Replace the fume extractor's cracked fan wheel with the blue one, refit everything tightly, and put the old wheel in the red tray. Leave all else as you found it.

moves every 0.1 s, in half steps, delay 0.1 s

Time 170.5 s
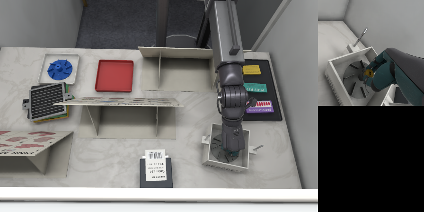C567 R573700296499600500524500403016t518532621i523563623m506563622r492528566l483531557e562647347

R494500500500480500500
R494500500500478500500t498531484r500501498
hold
hold
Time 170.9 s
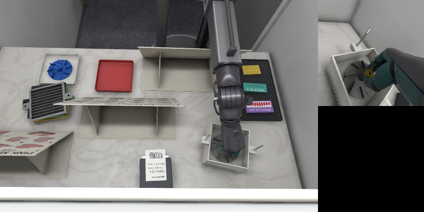C567 R573700296499600500535500406016t517532621i523563623m505563622r492528565l483531557e560647346

hold
R494500500502456500500t497526487i498484495m500485493
R494500500502418500500t496523490i498486496m500487495
R494500498500436500500t496520491i498487496m500487494
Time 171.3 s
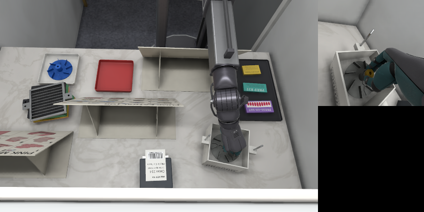C567 R573700296499600500554501416017t515532621i524563623m506564623r492528564l483531557e557647344

Rt497519493i498489497m500487495
Rt497518493m500488495
Rt498517493i499490497
Rt498513495i499493498m500491496
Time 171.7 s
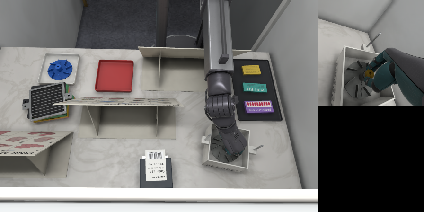C567 R573700296499600499569500427017t514531621i524562623m506565623r492528564l483531557e552647339

Rt499505499i499498500m500497499r500500499
Rt500499500i499501500m499500500r500500501l500500499
Rm499500500r499500500l499500500
R494500498t500499500i500500499m500501500r500500499l500500501
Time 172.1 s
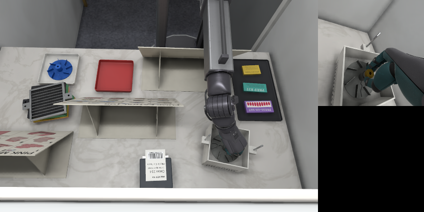C567 R573700296499600500569500427020t514530622i524564623m506566623r492528565l483531556e552647339

Rt500499500i500500499r500500499l500500501
Rt500497500i500502500m500503500l501500500
Rt500493500i499507499m500506499r500500503l500500502
Rt501491500i499511499m500509499r500499505l500499506
Ri499512499m500506500r499502509l500501510
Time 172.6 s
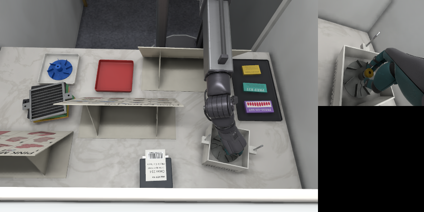C567 R572700296499600500569500427027t514526621i524568623m506569623r492528565l483531557e552647338

Ri500505500r499501506l500500506
Ri500500501r500501504
Rr500501503l500500505
Rr500501503
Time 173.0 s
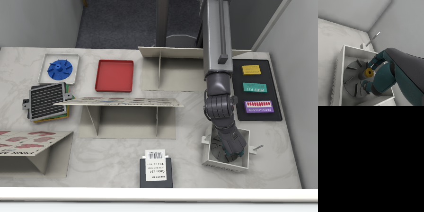C567 R572700296499600500569500427041t515520621i523577623m506576623r492529573l482531564e552647338

Rt500500501l500501502
Rr500501502l500501502
Rl500501502
R500500500500504498500
R500500500500522500500l500501502
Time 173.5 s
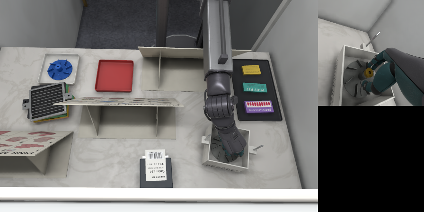C567 R572700296499600500569500427041t515519622i523576623m506576623r492531577l482532569e552647338

R500500498500540500500
R502498492496532498500
R506498486492512496500
R499498474
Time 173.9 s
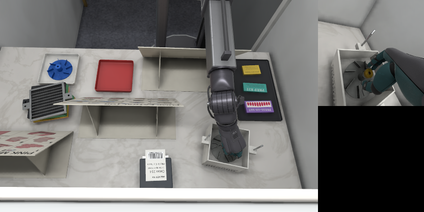C567 R573699295500600499553499415041t515520622i523575623m506576623r492531578l482532570e555647342

R491500464
R499500464
R511500468t501503499
R523498479t502504499
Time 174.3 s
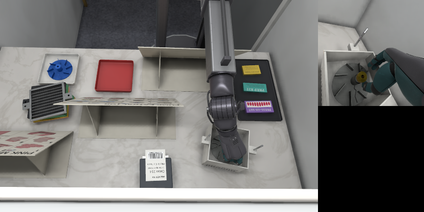C567 R572699288501600497552497415043t514517623i523575623m506576623r492531578l482532570e554648337

R526500491t503505499
R526500503
R524500513t507503500
R517502523t508499501
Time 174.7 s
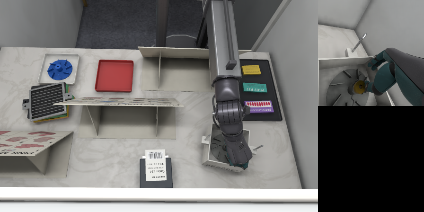C567 R577699286501600496553496415037t510523621i523575623m506574623r492531578l482532570e558648334

R507502526t508495502
R495502526t507491502
R483504523t504487503
R474504513t501486502
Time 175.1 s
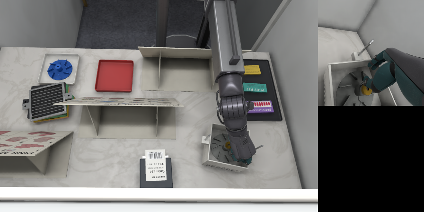C567 R580699290501600496553496415030t519530620i523575623m506575623r492531578l482532570e561647338

R470504503t496484503
R472502489t492487502
R477502479t491491501
R487502474t489499500
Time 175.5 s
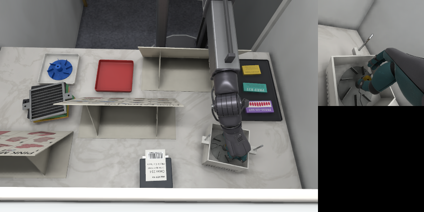C567 R575699291501600497552496415047t526513623i523575623m506575623r492531578l482532570e557647339

R499500474t488506499
R513500478t488511498
R522500485t494513497
R526500499t500513498
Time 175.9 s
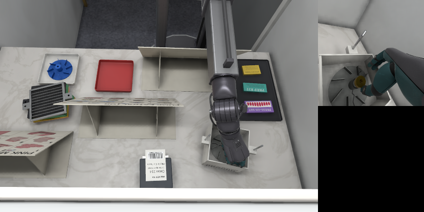C567 R574699287501600497552497415051t510509623i523575623m506575623r492531578l482532570e556647335

R524500511t505511498
R517500521t509508500
R509500526t512503501
R495502526t512496502
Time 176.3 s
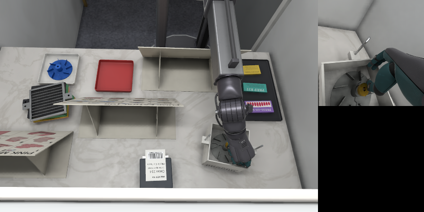C567 R579699287501600496553496415033t505528619i523575623m506575623r492531578l482532570e560647336

R483504523t511491503
R476504513t507486504
R470504503t503481505
R470506493t497478505
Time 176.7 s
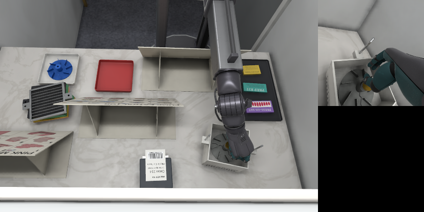C567 R578698291501600496552496415025t522535618i523575623m506575623r492531578l482532570e559647340

R474506485t493475505
R481506479500500500500t487472505
R489508476t483471505
R499510480t475472504
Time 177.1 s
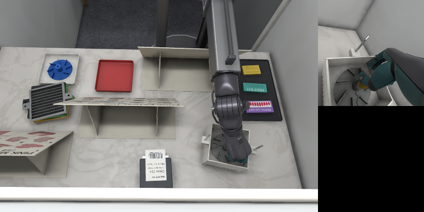C567 R576698289502600497552496415031t534529619i523575623m506575623r492531578l482532570e557647337

R504510486t473474502
R508512498t471477501
R508514508t472481499
R503514518t474484497
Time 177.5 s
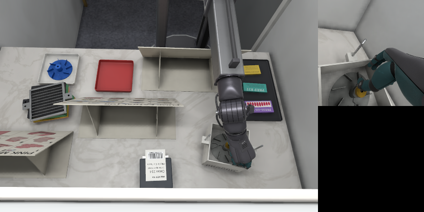C567 R579697286502600497551497414042t527518622i523575623m506575623r492531578l482532570e560646334

R493512524t475486496
R481512525t479487496
R473510523t482485497
R464508513t485485497
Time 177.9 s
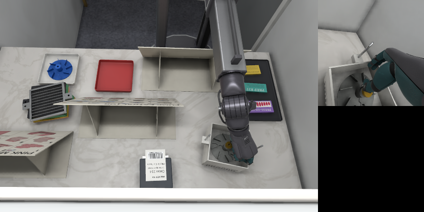C567 R581698290502600497551496414035t514525619i523575623m506575623r492531578l482532570e561646338

R462506503t488485498
R466506491t489485499
R473504483t489485500
R481506477t489486500
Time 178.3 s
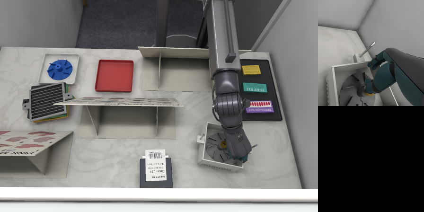C567 R576698291502600497552496414036t513524617i523575623m506575623r492531578l482532570e557647339

R491506474
R503506480t488488500
R512506488i501501500
R520506501t497491501
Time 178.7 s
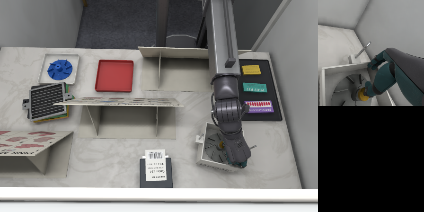C567 R575698286501600497551497414041t507518617i523572623m506575623r492531578l482532570e557647335

R522506511t501493501i502507500
R521504521t504494502i503510501
R515504526t508493502i504514501
R503504526t509492502i505517501
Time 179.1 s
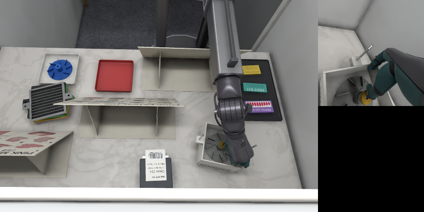C567 R578698287501600496552497414039t503516617i521565622m506575623r492531578l482532570e559647336

R493504524t508490502i505518501
R486504514t505491501i506517501
R482502503t502496501i505513500
R482502491t501508502
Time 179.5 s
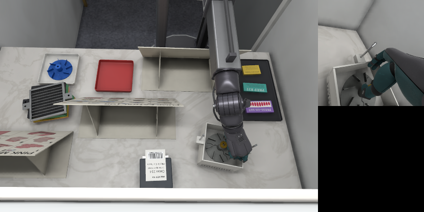C567 R576698292501600496552496414052t514509619i524576623m506575623r492531578l482532570e558647340

R485502481t500511503
R493500476t497513501i500503500
R501500472t493515499i499501500
R511500476t490514498i499500501
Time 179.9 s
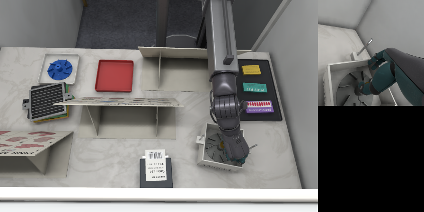C567 R574698289502600497552496415051t523512622i527582623m506575623r492531578l482532570e556647337

R517502485t488512497i500502500
R522502497t496502500i500503501
R524502509t501496501i501506500
R521502519t502494502i502508500
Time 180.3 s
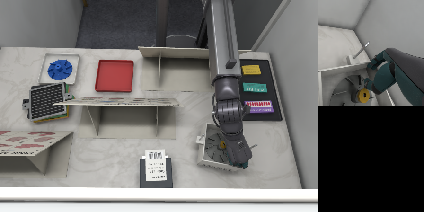C567 R576698286501600496551496414032t513527620i523572623m506575623r492531578l482532570e558647335

R515500524t502495501i503510500
R503498524i504512500
R493500522
R486500514i504509500
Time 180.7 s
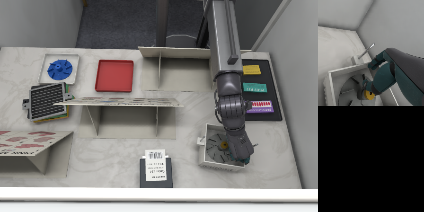C567 R578698290501600496552496414039t515521622i522574623m506575623r492531578l482532570e560647339

R480500505
R484500501i502503500
R490500500i499497500
Rt496497501i498494500
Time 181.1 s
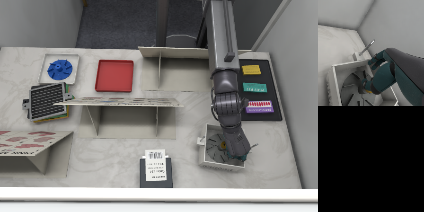C567 R576698292502600496552496415041t518522621i526582623m506575623r492531578l482532570e557647341

Rt495496501i498493500
R494498500t494496501
R494488500t493495500i499498500
R494476500500502500500t492495500
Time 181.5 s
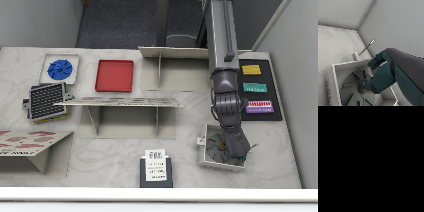C567 R575698292502600497552496415039t519522622i524576623m506575623r492531578l482532570e557647340

R492474500500510500500
R490480502500520500500t492498500
R492490502502528500500t500501500
R494498504502532502500t503502500
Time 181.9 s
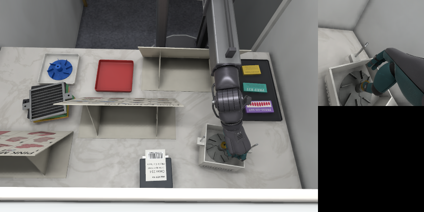C567 R574694292501600496545496411043t511517622i524575623m506575623r492531578l482532570e557643342

R494500504500532502500t504502500
R494500504500532500500t503502500
R492502502500532500500
R492502502502532502500
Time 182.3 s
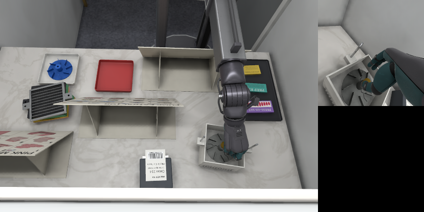C567 R573693293501600497522497403041t514519622i523575623m506575623r492531578l482532570e562642346

R492502504502532502500
R494502504500532500500
R492502504500532500500
R492502502502532500500
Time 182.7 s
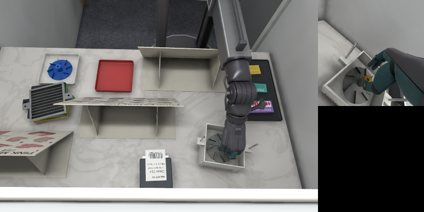C567 R571694294500600498498498400040t515520622i523575623m506575623r492531578l482532570e567643348

R494502502502532500500
R494500502502532500500
R492500504502532502500
R492502504502532502500
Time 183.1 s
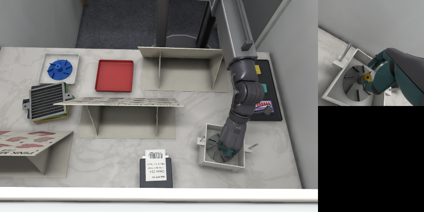C567 R570694294500600499474499403040t515520622i523575623m506575623r492531578l482532570e571643348

R492502502500532500500
R492502502500530500500
R494500502500518500500
R498500500
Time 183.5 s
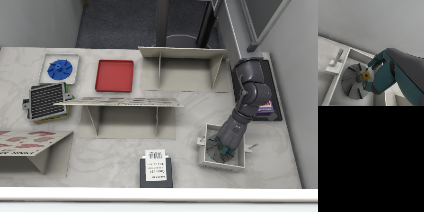C567 R568695295500600500452500412040t515520622i523575623m506575623r492531578l482532570e576643346

R500500500502502500500
hold
R498500498500500500500
hold
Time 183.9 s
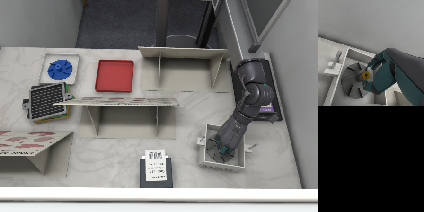C567 R568695295500600501449500414040t515520622i523575623m506575623r492531578l482532570e576643346

R498500500500496500500
R498500500500486500500
R498502500500474500500
R498502498498466500500
